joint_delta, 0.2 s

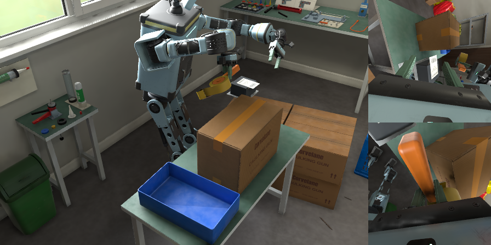R joints 118 12 -107 117 -86 94 43, 346 -76 357, 18 -36 -91, 82 -46 34, 22. L joints 75 40 -60 62 -54 79 -20, 560 203 340, -5 -87 -49, -49 -41 77, 66. Torso joints 506. Base. Camera 727 -1813 1293, -29 77 -57, 94 33 -3

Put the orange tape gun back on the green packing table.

R462549477537508489440478 L476468505455540534498467 B500500500
